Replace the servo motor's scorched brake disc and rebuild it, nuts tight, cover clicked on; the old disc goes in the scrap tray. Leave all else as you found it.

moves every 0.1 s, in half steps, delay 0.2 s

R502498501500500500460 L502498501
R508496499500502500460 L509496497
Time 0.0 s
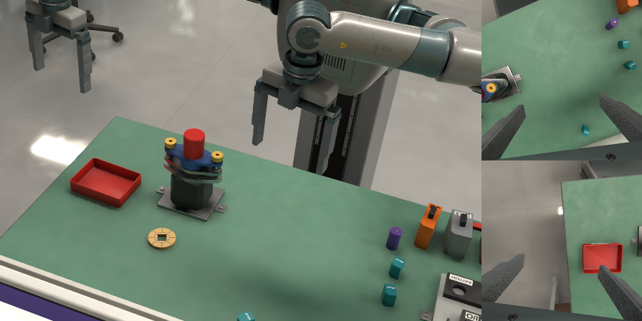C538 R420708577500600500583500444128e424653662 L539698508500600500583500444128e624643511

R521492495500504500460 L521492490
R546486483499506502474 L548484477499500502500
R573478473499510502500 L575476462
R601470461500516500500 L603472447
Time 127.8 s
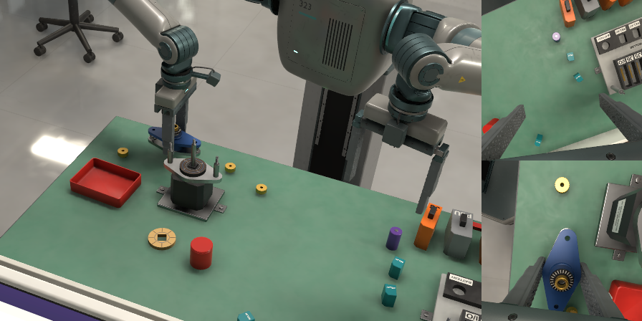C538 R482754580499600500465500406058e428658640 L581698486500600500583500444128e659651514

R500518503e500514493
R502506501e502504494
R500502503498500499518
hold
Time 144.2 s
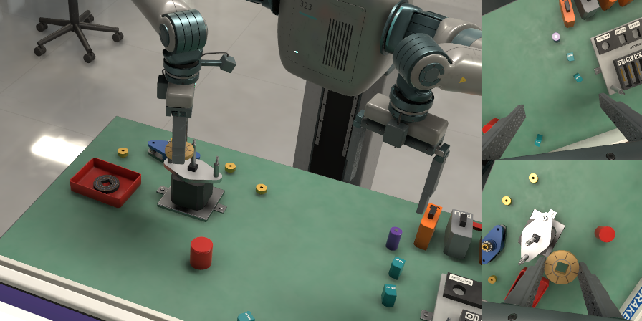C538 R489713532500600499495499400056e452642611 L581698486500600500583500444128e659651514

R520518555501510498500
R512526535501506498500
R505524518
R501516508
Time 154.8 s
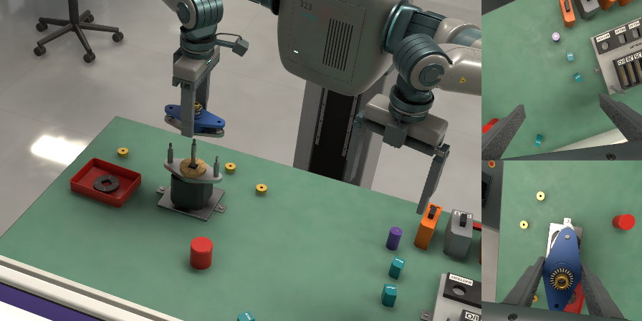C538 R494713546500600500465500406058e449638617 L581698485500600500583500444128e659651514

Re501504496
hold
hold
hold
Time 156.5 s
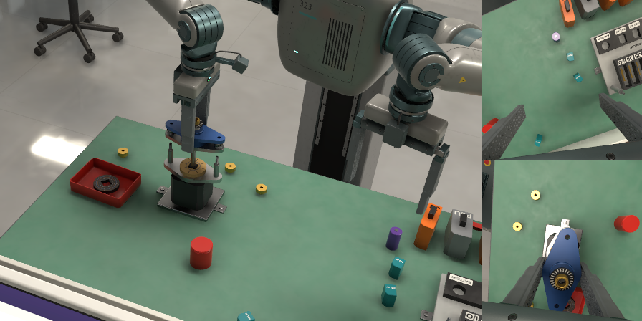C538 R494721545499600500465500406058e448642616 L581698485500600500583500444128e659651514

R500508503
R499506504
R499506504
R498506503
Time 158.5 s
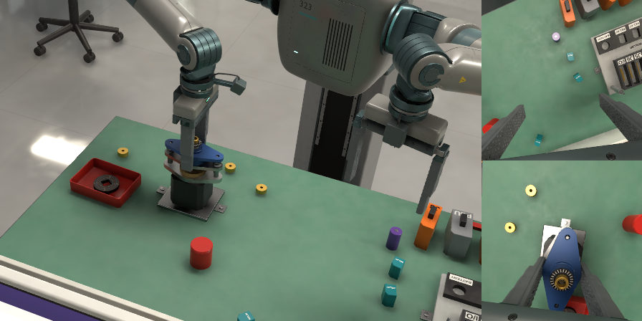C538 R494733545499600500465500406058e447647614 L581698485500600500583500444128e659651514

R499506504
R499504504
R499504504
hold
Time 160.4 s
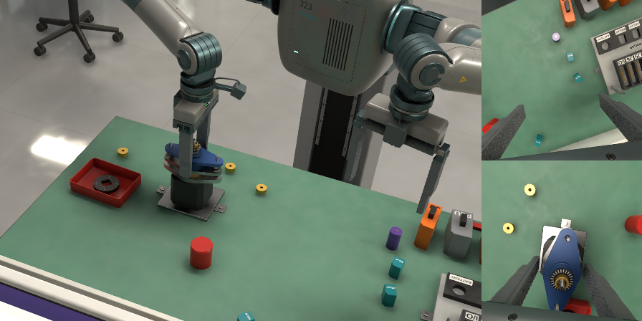C538 R494736545500600500465500406076e447649613 L581698486500600500583500444128e659651514

R499432504
R494404508500496500500
R484386516500490500500
R469390527500484500500e491456545
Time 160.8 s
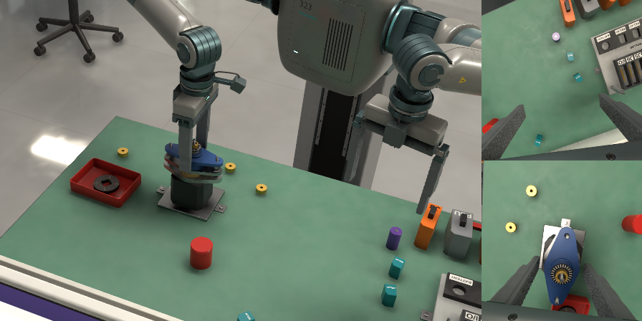C538 R494728545500600500465500406076e447644616 L581698485500600500583500444128e659651514

R451410542500476500500e478468556
R433446558500468500500e460490567
R418482569501460498466e445514576
R407518577501454498500
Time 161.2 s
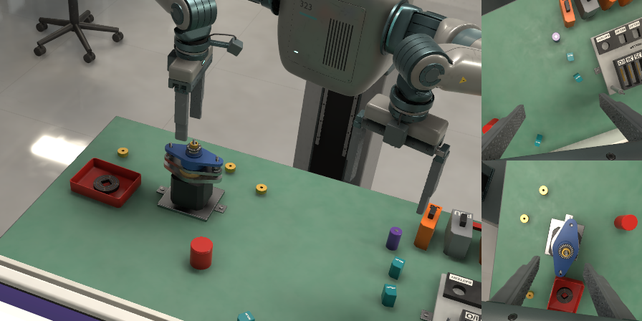C538 R488710550500600499475499403076e443638625 L581698486500600500583500444128e659652514

R406546578502446501500
R410566576502440501500
R416580571502434501500
R423590566500434500500e452570572
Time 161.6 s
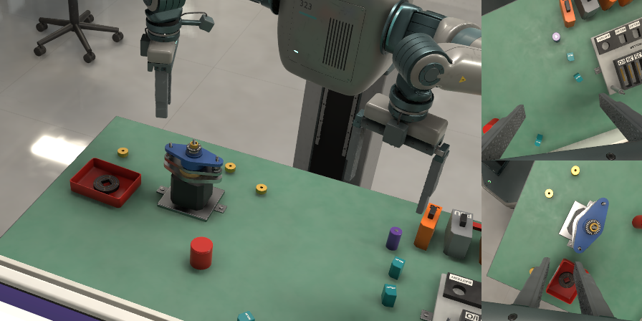C538 R472714563500600500505500400042e432646641 L581698486500600500583500444128e659651514

R428598562500438500500
R437602556500446500500
R444604549500452500500
R456598538500462503500
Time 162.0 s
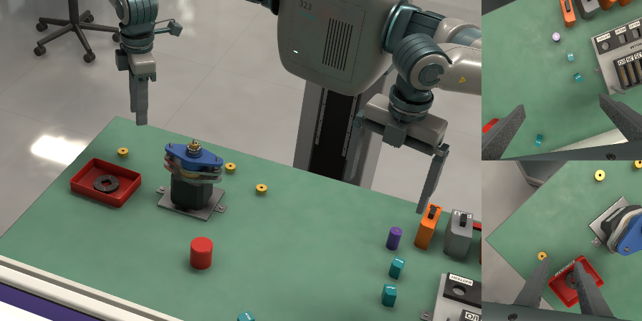C538 R459730574500600500542500409042e424658654 L581698486500600500583500444128e659652514

R469588527499468502500e487546522
R483566517499478502500
R490546510500484500500
R497526505
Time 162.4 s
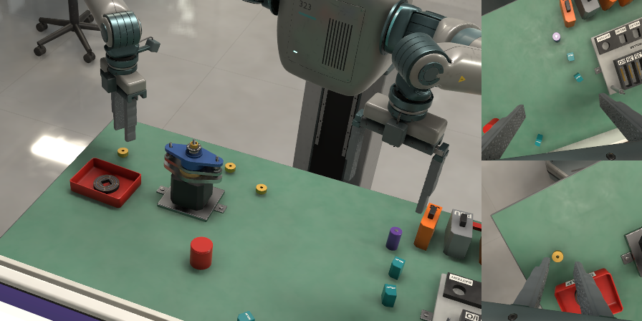C538 R452747580500600500562500422042e421667660 L581698486500600500583500444128e659652514

hold
hold
R502498501
hold
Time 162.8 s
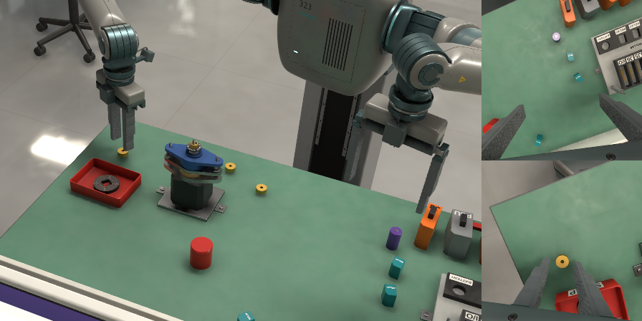C538 R451752581500600500566500425042e421669660 L581698486500600500583500444128e659652514

hold
R502502501
R502512501
R502524501
R502536501
R502538501
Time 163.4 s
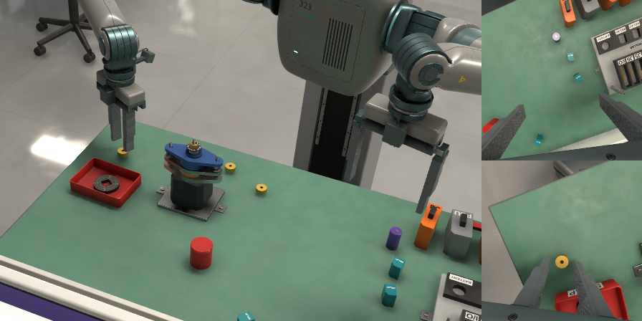C538 R451753581500600500566500425042e421670659 L581698486500600500583500444128e659652514

R502530501
R500518503
R500508503
hold
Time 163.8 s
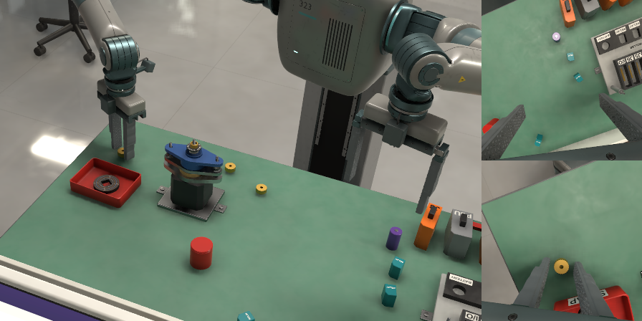C538 R451759581500600500566500425042e420673658 L581698486500600500583500444128e659652514

hold
R500498500500500500475
hold
hold
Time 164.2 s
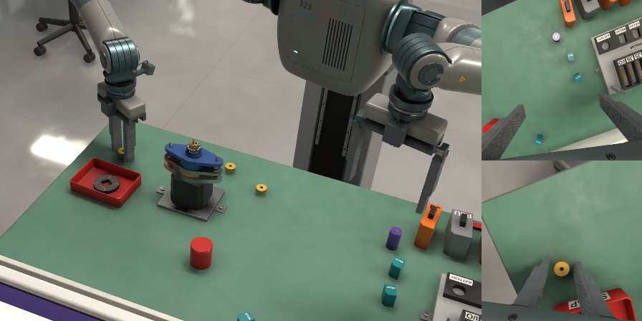C538 R451760581500600500566500425042e420673658 L581698486500600500583500444128e659652514

hold
hold
R500498503499500502492
hold
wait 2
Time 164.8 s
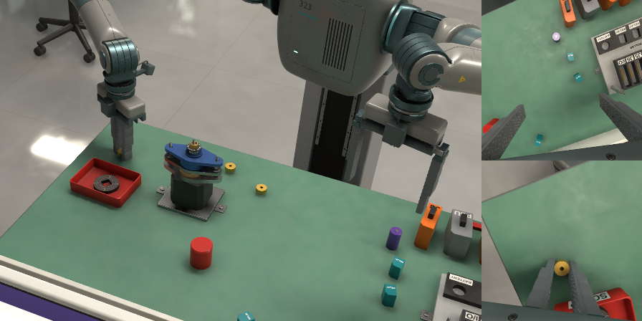C538 R451760581500600500566500425024e420673658 L581698486500600500583500444128e659652514

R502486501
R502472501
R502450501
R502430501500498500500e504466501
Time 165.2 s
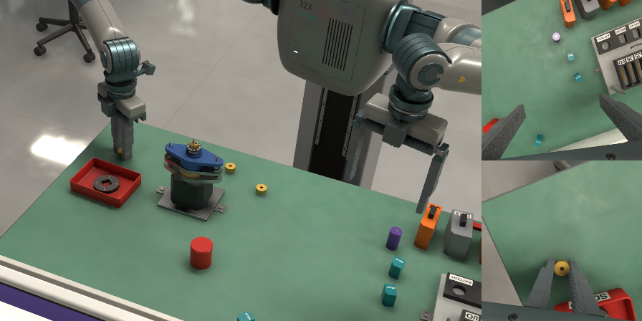C538 R451759581499600500566500425024e421673659 L581698486500600500583500444128e659652514

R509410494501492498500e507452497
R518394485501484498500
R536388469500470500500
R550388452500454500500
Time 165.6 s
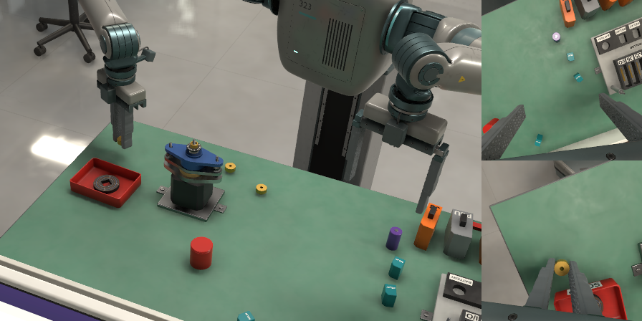C538 R452747580500600500568500427024e421665659 L581698486500600500583500444128e659651514

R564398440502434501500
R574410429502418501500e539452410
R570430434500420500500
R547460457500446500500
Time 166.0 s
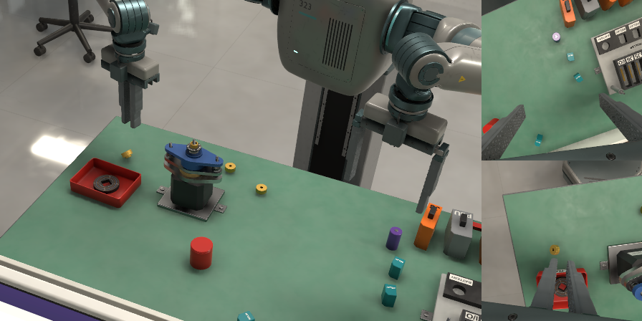C538 R460728571500600500587500450016e426656647 L581698486500600500583500444128e659651514

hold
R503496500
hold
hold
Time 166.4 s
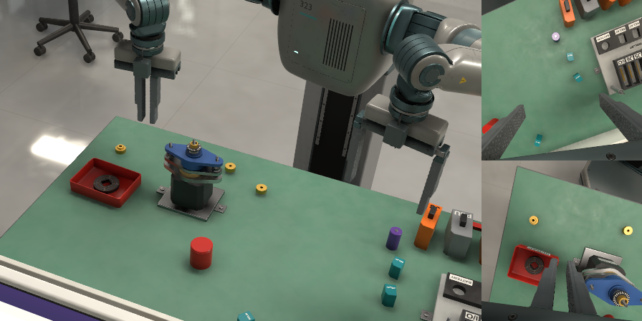C538 R468721564499600501598501479016e430654640 L581698485500600500583500444128e659652514

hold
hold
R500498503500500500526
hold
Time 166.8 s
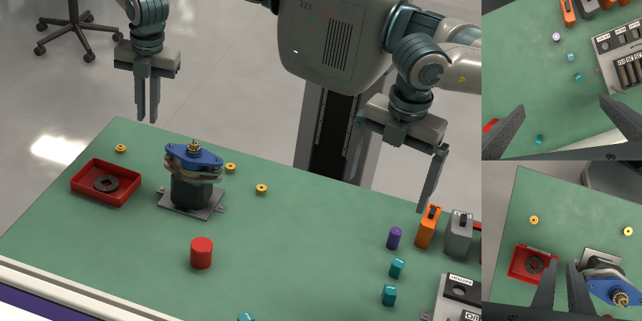C538 R468721564500600500598500479016e429654640 L581698486500600500583500444128e659651514

hold
hold
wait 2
R492506511500512500500
R481514523498526499500
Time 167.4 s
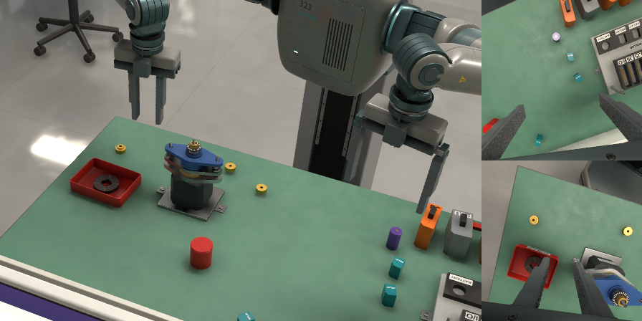C538 R468721564500600500598500479042e429654640 L581698486500600500583500444128e659652514

R461532546498554499500
R443546565498580499500
R431564578500608500500e468530585
R427576583500622500500e471532587
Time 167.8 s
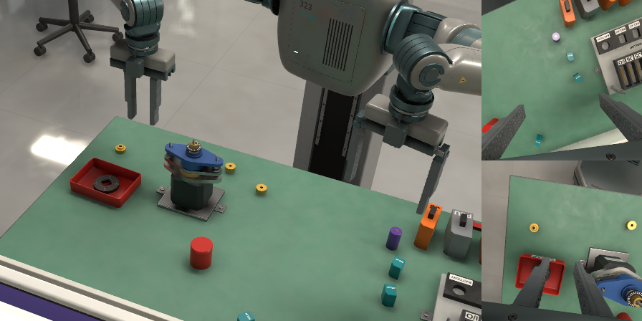C538 R462726570500600500588500453042e426656648 L581698485500600500583500444128e659652514

R438578571500622500500e476534576
R453572557500610500500e483534556
R472558537500582500500
R486540520500556500500
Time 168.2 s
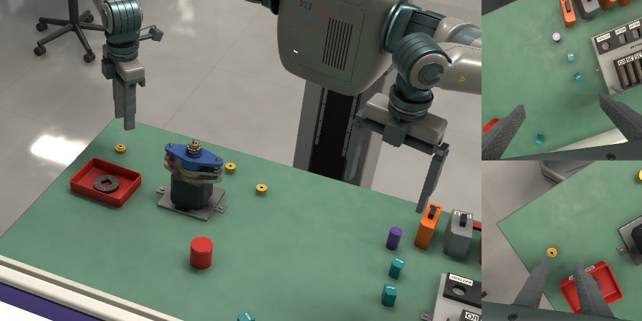C538 R451739583500600500535500406042e422662662 L581698486500600500583500444128e659652514

R495522507500528500500
R499508502500512500500
hold
hold
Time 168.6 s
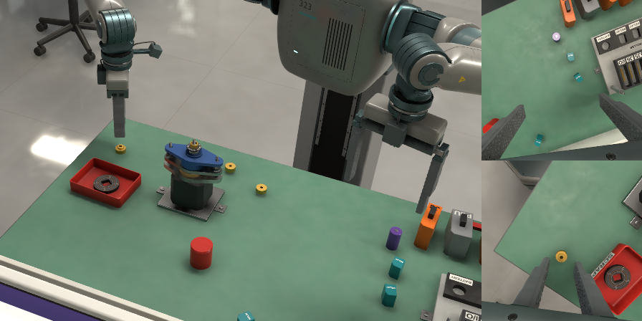C538 R449745585500600500511500401042e421665665 L581698486500600500583500444128e659651514

hold
R502502501501500488500
R503506502503500475500
R503512502506500460500
R503514502507500449500
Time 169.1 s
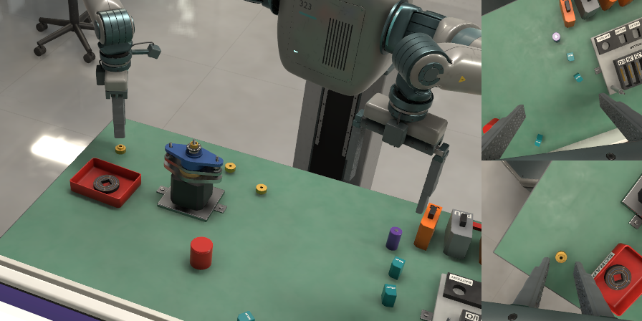C538 R449746585506600501511500401042e420666666 L581698486500600500583500444128e659651514

R503516502507500441500
R503514502506500439500
R503512502506500439500
R503510502505500440500
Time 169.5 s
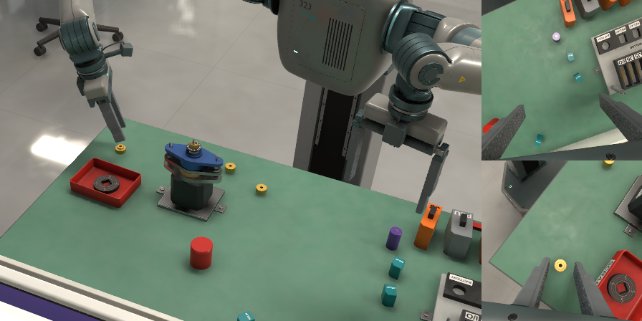C538 R450748585538592505511501401042e419674667 L581698486500600500583500444128e659651514

R503508502505500447500
R503508502504500459500e502538472
R502516501503500475500
R502528501
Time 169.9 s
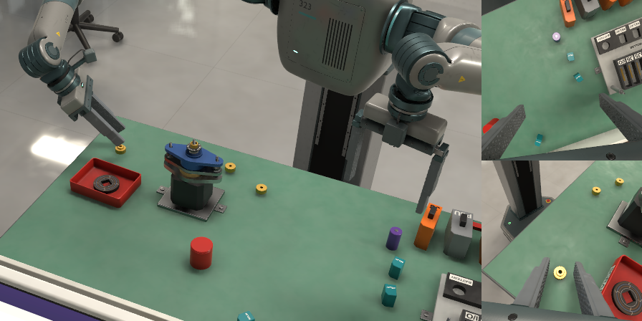C538 R450750585566574507511500401042e419684663 L581698486500600500583500444128e659652514

R502534501
R502536501500500500500
R500528503
R500520503
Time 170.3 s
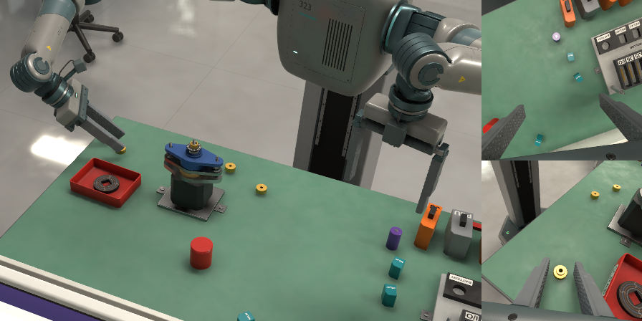C538 R450756585570571508511500401042e419687662 L581698486500600500583500444128e659652514

hold
R502504501500500500474
hold
hold
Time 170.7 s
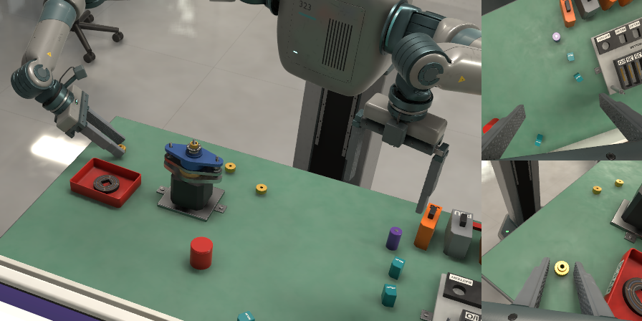C538 R450759585570571508511500401042e420688661 L581698486500600500583500444128e659652514

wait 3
R502490501
R502482501500500503500
R502474501499500516500
R503474502496500534500
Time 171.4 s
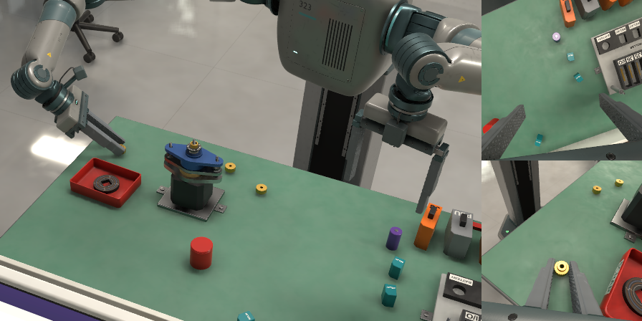C538 R450758585570571508511500401025e420688661 L581698486500600500583500444128e659652514

R504476501493500551500
R504480498491500565500
R504484498490500574500e504426505
R502488497489500582500
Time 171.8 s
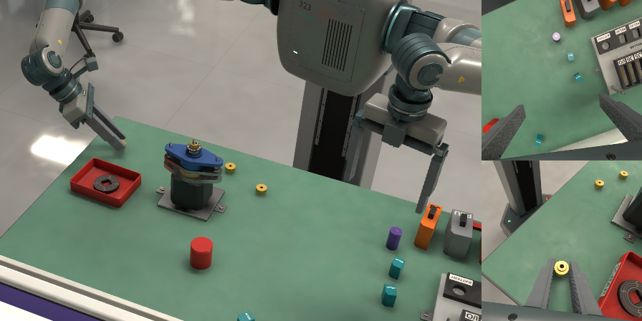C538 R450754585553584506511500401025e419679665 L581698486500600500583500444128e659652514

R502490497488500587500
R502494497489500592500
R502500497489500592500
R501504496489500590500
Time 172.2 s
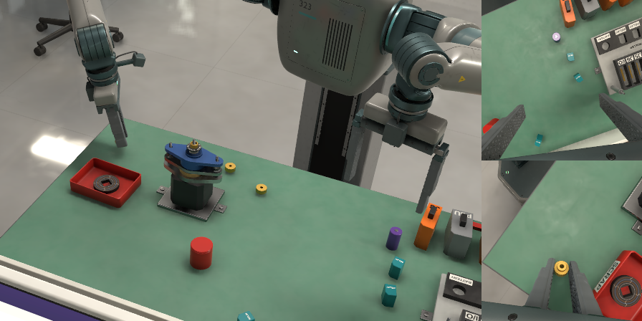C538 R451753585506600501511500401025e421667662 L581698486500600500583500444128e659652514

R501506496488500584500
R501506496488500577500
R501506496490500566500
R501506496492500553500e554518381
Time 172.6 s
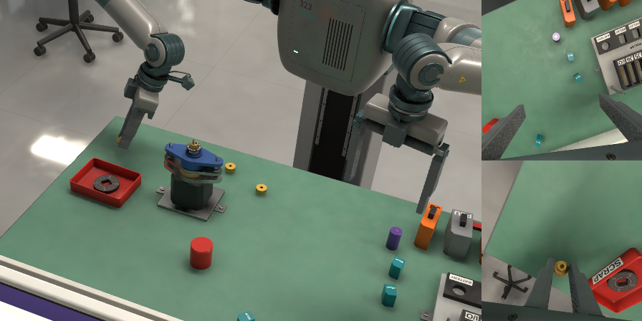C538 R451754584454588495511501401025e427662640 L581698486500600500583500444128e659652514

R501510498496500534500
R500516503
R499518504
R498516503
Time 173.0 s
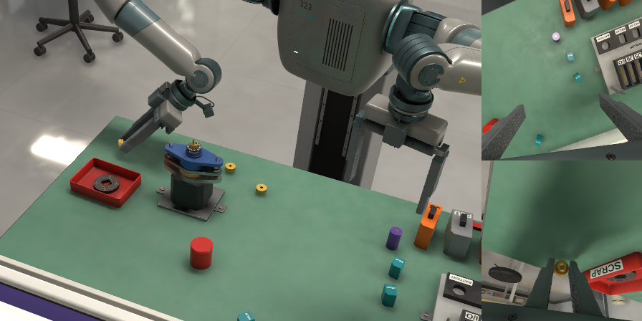C538 R451756583430571492511500401025e434666624 L581698485500600500583500444128e659652514

R499510502
R500506503500500500517
hold
hold
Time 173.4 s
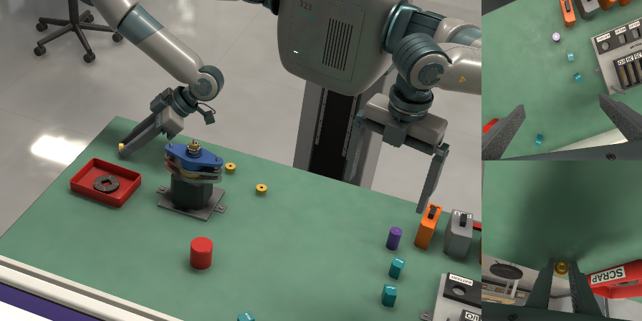C538 R451758583429570492511500401025e434667623 L581698486500600500583500444128e659652514

hold
hold
hold
hold
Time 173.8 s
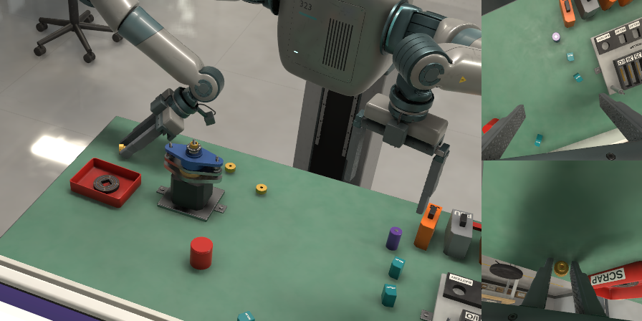C538 R451759583429570492511500401042e434668623 L581698486500600500583500444128e659652514

hold
R499486502
R499474502501500496500
R499464502503500482500
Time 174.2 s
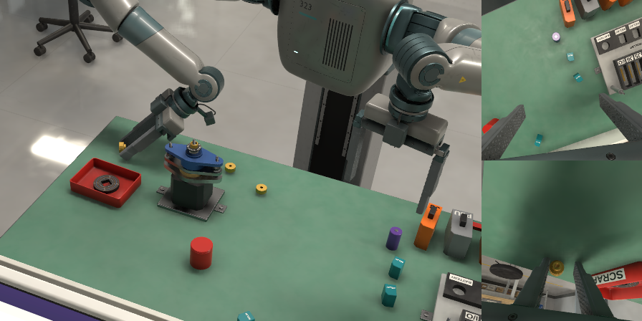C538 R451759583429570492511500401042e434667623 L581698486500600500583500444128e659652514

R498462503504500466500
R498468503506500446500
R498478503506500431500
R499484502508500422500
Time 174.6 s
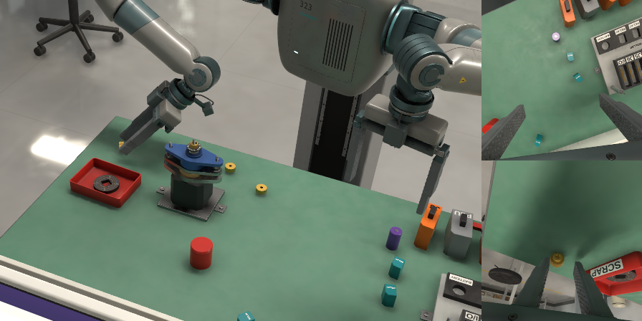C538 R451753583438579494511501401042e429661635 L581698485500600500583500444128e659652514

R500484500508500422500
R501482498506500431500
R501484498504500445500
R503488500502500465500
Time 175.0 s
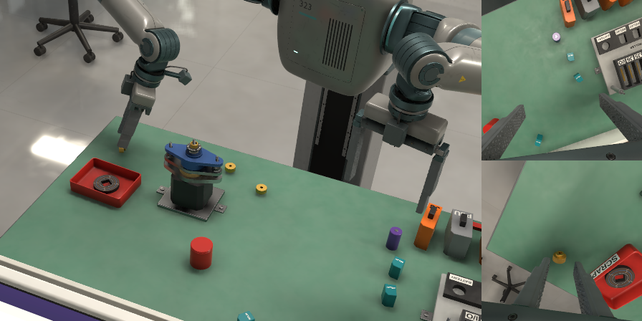C538 R450750584479598499511501401042e422662657 L581698486500600500583500444128e659652514

R502494501
hold
hold
R500498503500500500500
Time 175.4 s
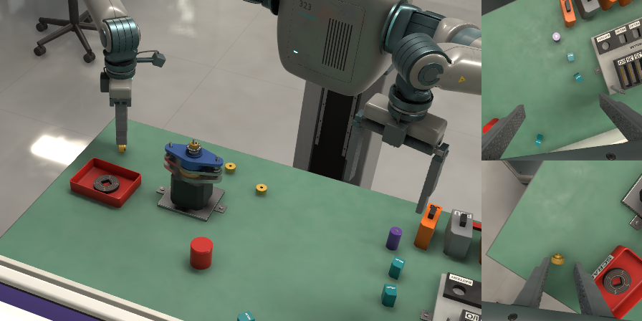C538 R450749583500600500511500401042e421665662 L581698486500600500583500444128e659652514

hold
hold
R500502503501500488500
R500504503503500475500
R499506504504500459500
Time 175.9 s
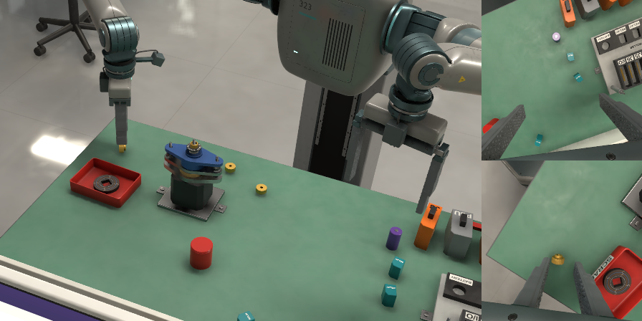C538 R450749583500600500511500401042e421665662 L581698486500600500583500444128e659652514

R501506506507500449500e492536514
R500506507507498441500
R500504507507498437500
R498502506507498437500
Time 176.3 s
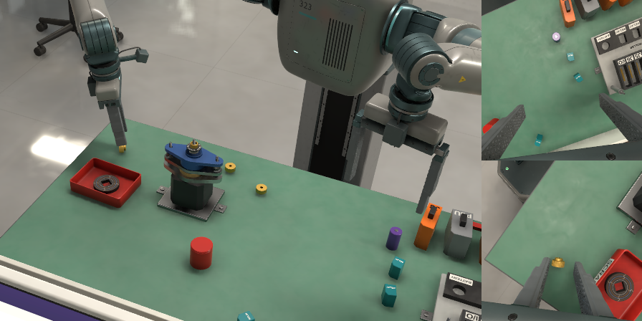C538 R450750584525597503511501401042e420671665 L581698486500600500583500444128e659651514

R498502506508500440500
R499500504507500449500
R499500504504500459500
R499512504503500475500
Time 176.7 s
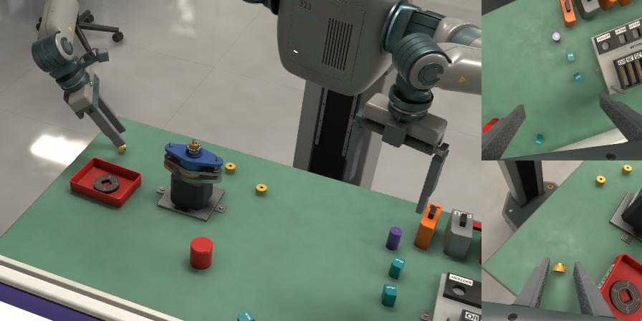C538 R450751585559581508512500401042e419681663 L581698486500600500583500444128e659651514

R500526503
R503536502
R502536501e503514482
R500528503
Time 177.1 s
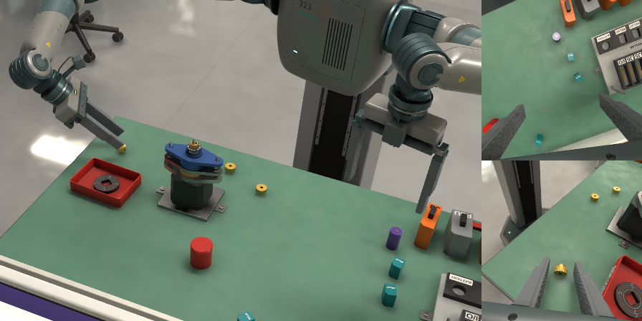C538 R450753585570571509512500401042e420686661 L581698486500600500583500444128e659651514

R499518502
R500510503
R502504501500500500475
hold
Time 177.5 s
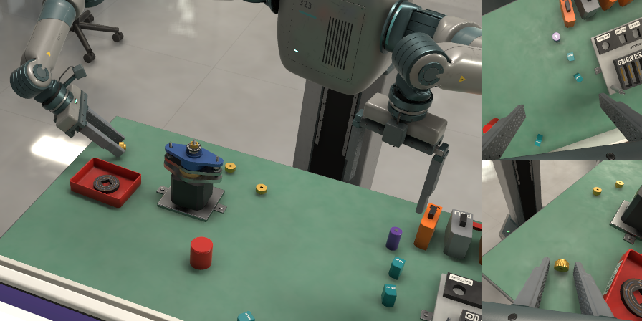C538 R449758585570571509512500401042e420687660 L581698486500600500583500444128e659651514

hold
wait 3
R500490503
R500482503499500502500
R502474501497500515500
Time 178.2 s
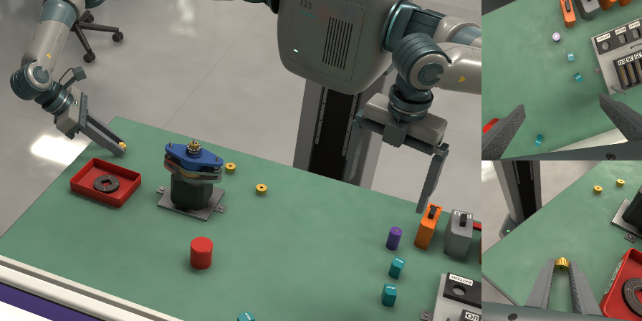C538 R450759585570571509512500401025e420687660 L581698486500600500583500444128e659651514

R502474501494500533500
R501476498493500551500
R501480498491500565500
R501484498491500576500e504426508
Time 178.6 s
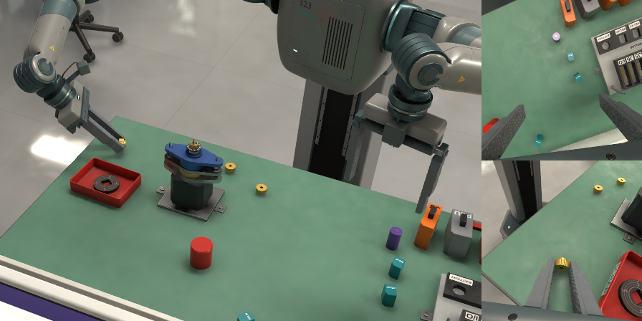C538 R449755585561579508512500401025e419681663 L581698486500600500583500444128e659651514

R500486497489498582500e509420494
R500490497487498588500e515428469
R500494497488498591500e519436445
R501500496488500591500
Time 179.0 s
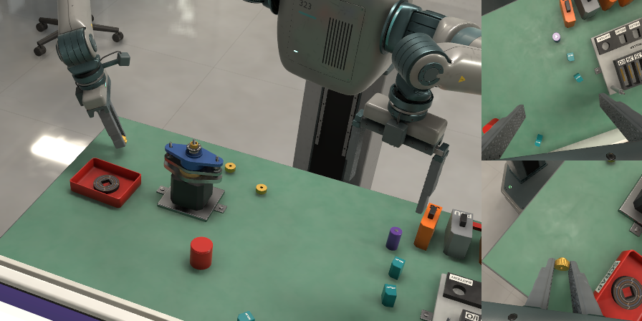C538 R449753585519598503513501401025e420668664 L581698486500600500583500444128e659652514

R501504496487500588500
R501506496486500583500
R501506496486500576500
R501506496489500565500
